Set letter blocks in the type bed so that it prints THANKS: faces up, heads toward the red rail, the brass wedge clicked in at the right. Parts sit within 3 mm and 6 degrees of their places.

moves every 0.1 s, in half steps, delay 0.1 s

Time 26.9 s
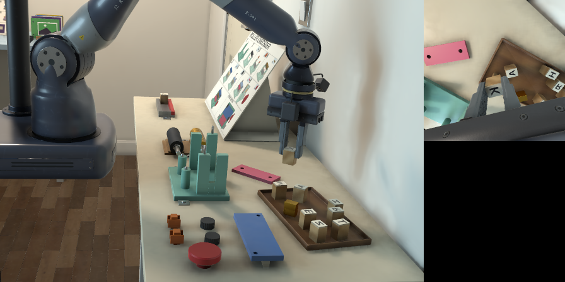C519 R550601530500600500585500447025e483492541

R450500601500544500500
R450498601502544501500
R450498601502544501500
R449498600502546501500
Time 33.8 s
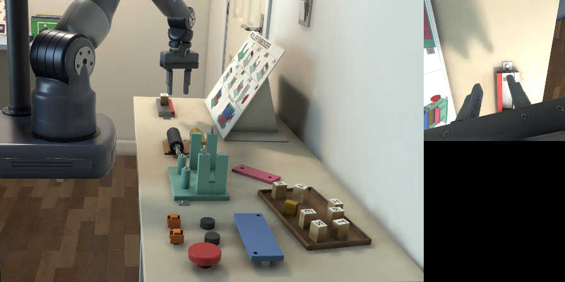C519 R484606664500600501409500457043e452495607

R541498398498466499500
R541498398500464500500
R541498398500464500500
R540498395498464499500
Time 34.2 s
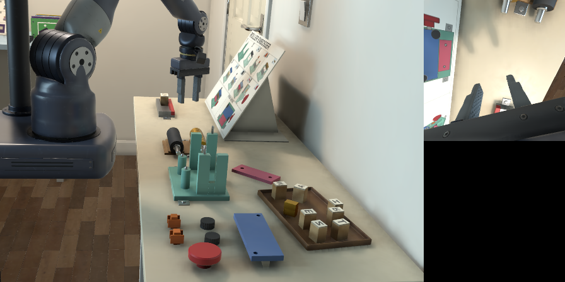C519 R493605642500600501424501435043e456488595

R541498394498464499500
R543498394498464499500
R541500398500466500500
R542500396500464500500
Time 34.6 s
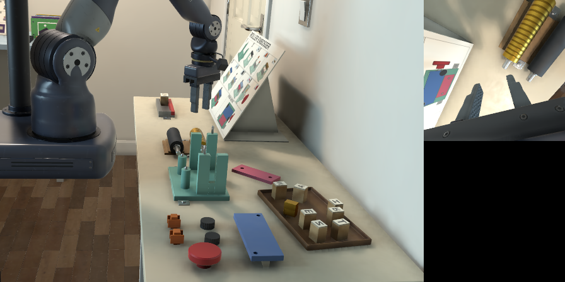C519 R502605620500600500444501417043e460484584

R542498396498464499500
R542498396498464499500
R539498397498464499500
R541498394498464499500
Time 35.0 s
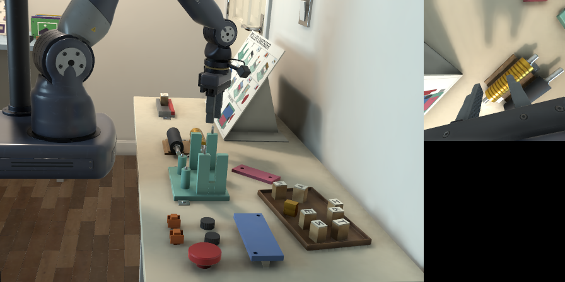C519 R511605597500600501468500405043e464482573

R541500394500464500500
R543500394500464500500
R542498396498464499500
R542498396498464499500
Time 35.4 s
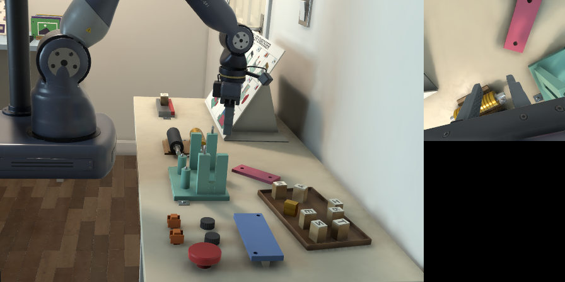C519 R520605574500600501495501400043e468482562

R543500394498464499500
R543500394498464499500
R541498398498464499500
R541500398498466499500
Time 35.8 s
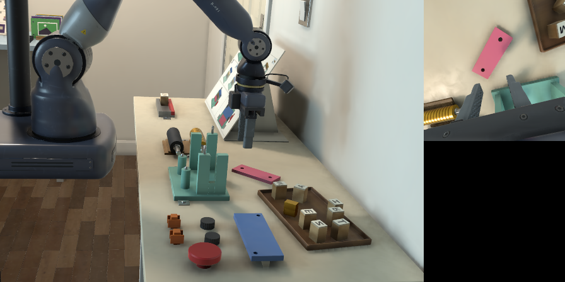C519 R529605552500600500522501402043e473483552

R542500396501472498500
R542500396500478500500
R541498398498486499500
R541498400
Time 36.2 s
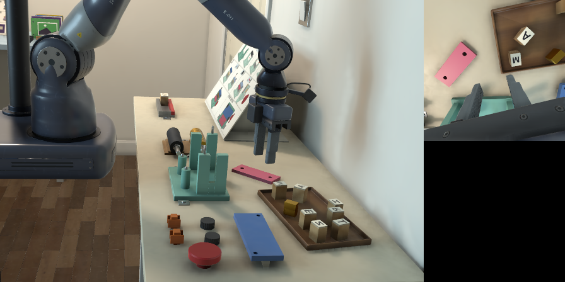C519 R539605529499600501541501409043e478488541

R542500396
R542500396
R540500395
R540502395
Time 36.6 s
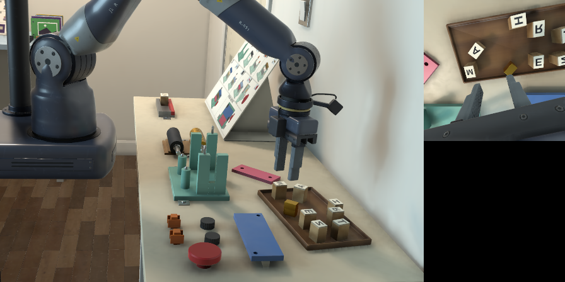C519 R548605507500600501542501409043e484495530

R539506397
R538510405
R533516418
R524522434
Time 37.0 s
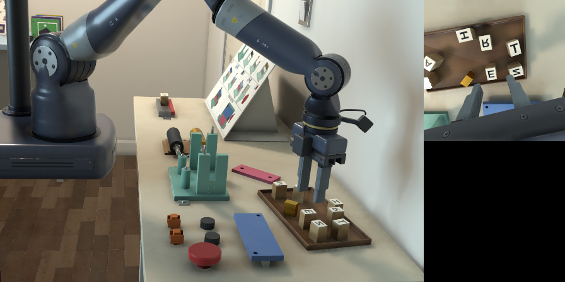C519 R556607485500600501541501409043e490506519

R515524457
R509524478
R504514491
hold
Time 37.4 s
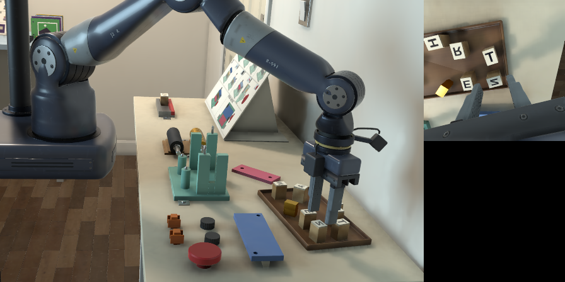C519 R560613477500600500541501409043e494515513

hold
hold
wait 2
R496498505
hold
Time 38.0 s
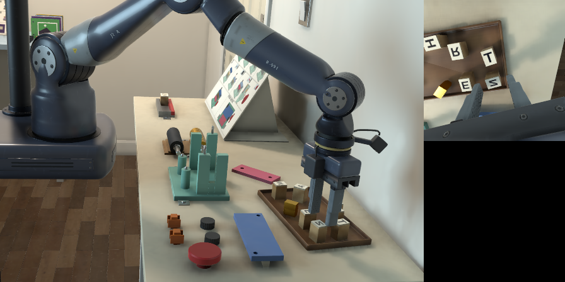C519 R560613477500600500541500409043e494516513

hold
hold
R497514501
R497528501
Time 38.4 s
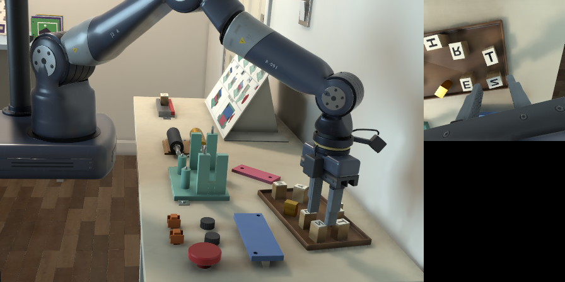C519 R560613477500600500541500409043e494515513

R497532501
R497526501
R497514501
hold
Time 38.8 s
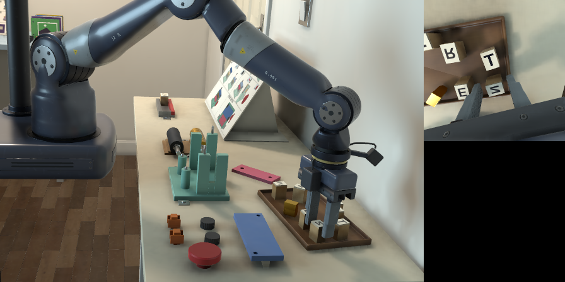C519 R559619477500600500541500409043e495518512

hold
R498498499500500500460
R498498499500500500460
R498498499500500500460
hold
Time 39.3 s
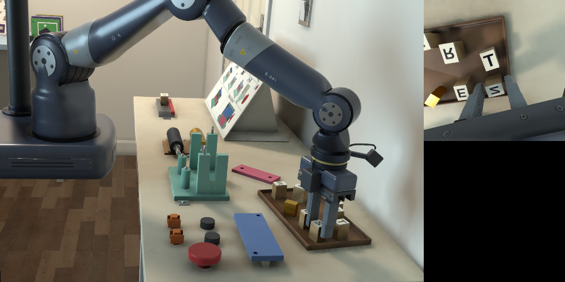C519 R559620477500600500541500409032e495518512

hold
hold
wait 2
R499476502
R498452504
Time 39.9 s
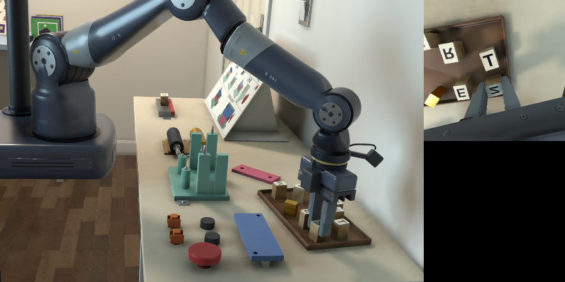C519 R559620477500600500541500409025e495519512

R491430518
R483422536
R471436566
R461462590
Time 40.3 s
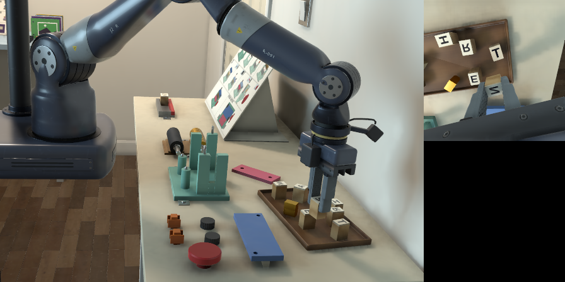C519 R558606481500600500541500409025e491509516

R457480601
R457488601
R457494601
R457496601
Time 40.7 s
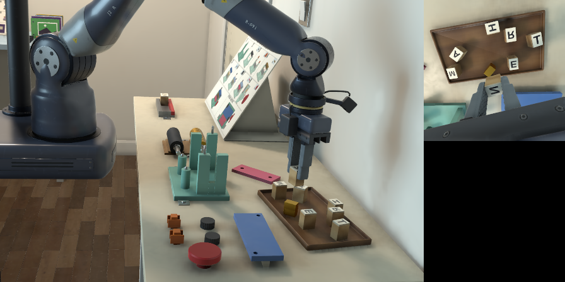C519 R549601502500600500541500409025e484496527

R456498603
R457498601502502501500
R457500601502508501500
R456500603500516500500
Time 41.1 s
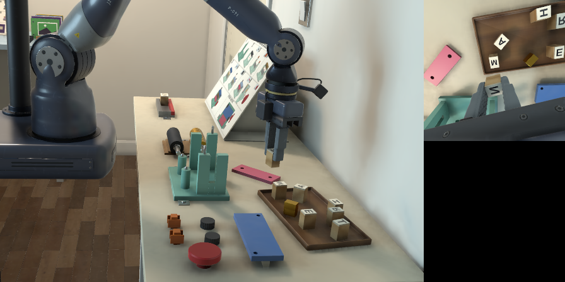C519 R540601524500600500541500409025e477488538

R456498603500526500500
R456498603502532501500
R456498603502534501500
R457498601502536501500
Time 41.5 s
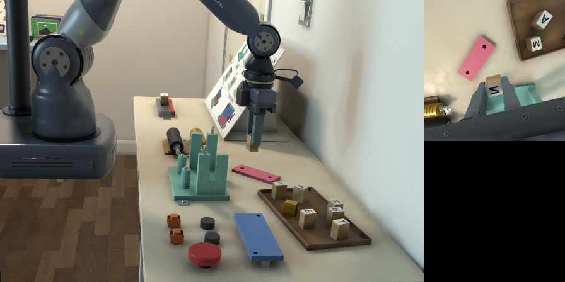C519 R531601547500600500524500403025e471483549

R457498601502536501500
R458500599500534500500
R456500603500536500500
R456498603502536501500
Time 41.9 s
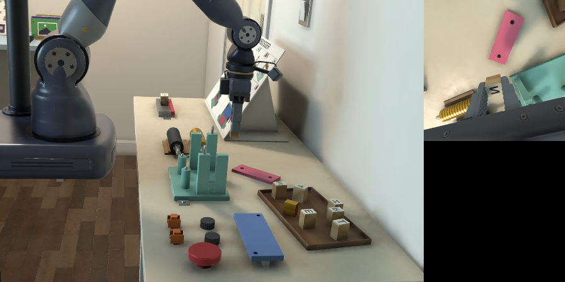C519 R522601569500600499498499400025e466480559

R459498602503536499500
R457500601503536499500
R458500599502534501500
R458498599502534501500
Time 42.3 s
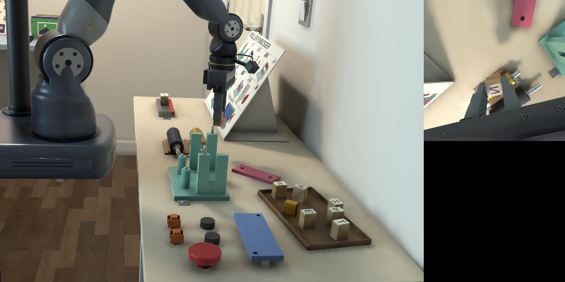C519 R512601592501600500470500404025e461479568

R459498602502536501500
R459498602502536501500
R459500602502536501500
R459500600502536501500
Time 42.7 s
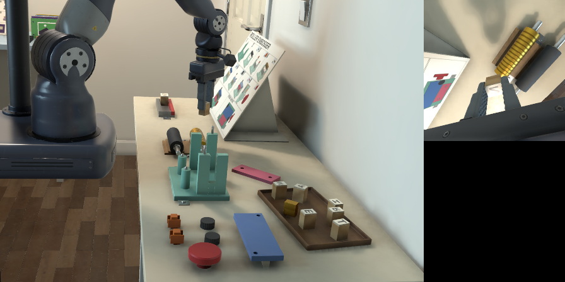C519 R503601614500600500446500416025e458481578

R459498602500536500500
R456498603500536500500
R457500601502534501500
R457500601502536501500
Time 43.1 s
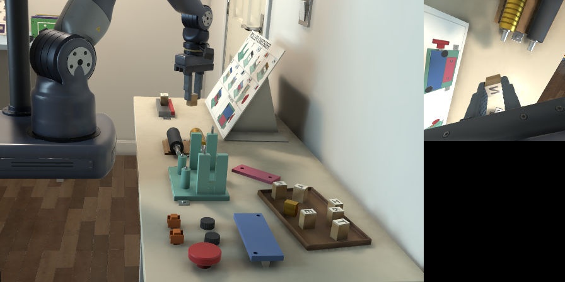C519 R494601637500600499426500433025e455484589

R458498599502536501500
R457498601502536501500
R459500600502534501500
R458504599500534500500
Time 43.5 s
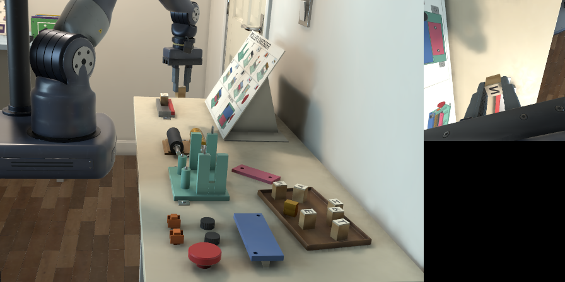C519 R485601659500600500411500455025e452490601

R458508597500534500500
R461512592503530499500
R465518581503522499500
R473524562502514501500
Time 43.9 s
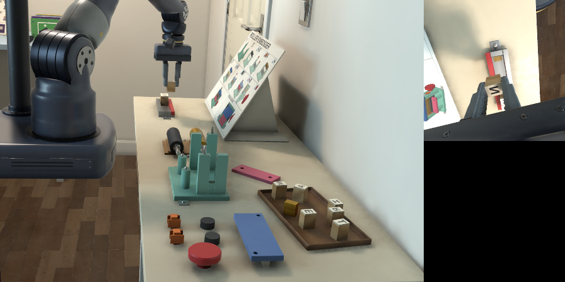C519 R476603681500600500402500479025e449500614

R484528539502508501500
R492526519
R496514505
hold
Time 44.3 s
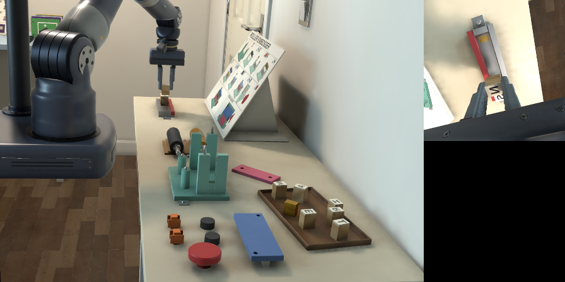C519 R472608691500600500401500486025e448508621

hold
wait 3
R502500496
hold
R502498496
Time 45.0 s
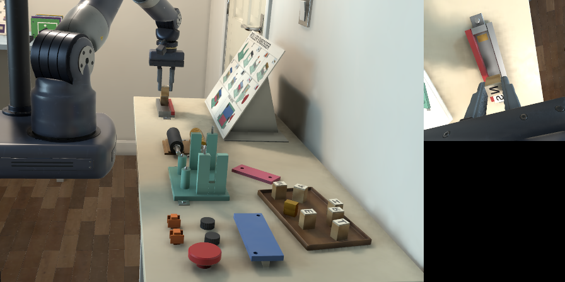C519 R472609691500600500401500485025e448509621

hold
hold
R500514500
R499530502
R499532502
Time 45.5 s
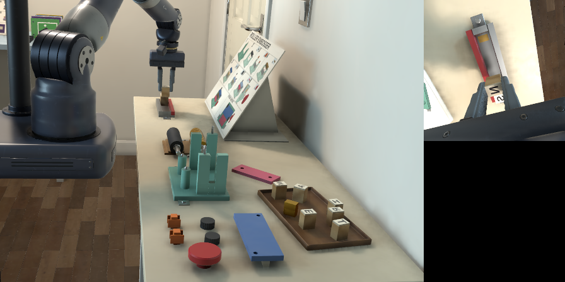C519 R472610691500600500401500485025e448509621

R498522499
R499518497
R499516497
R499512502
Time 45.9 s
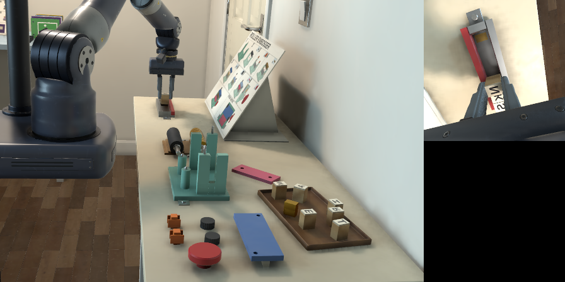C519 R472616691500600500401500485025e448512623

R500508506
R498504504
hold
hold
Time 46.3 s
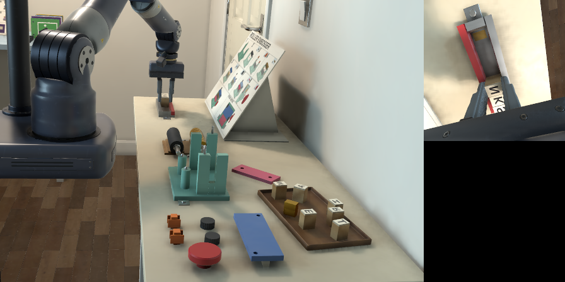C519 R472619692500600500401500486025e449514625

hold
hold
R500498500500500500515
hold
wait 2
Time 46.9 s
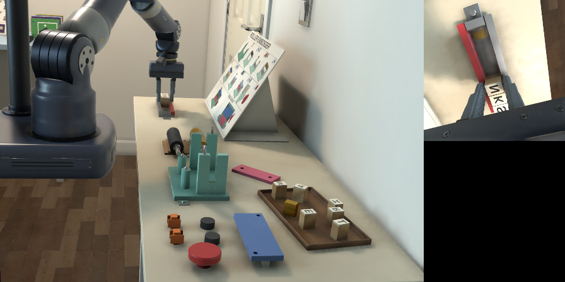C519 R472619692500600500401500486036e449514625

R499498497
hold
hold
R499476497
R503452493500500500494
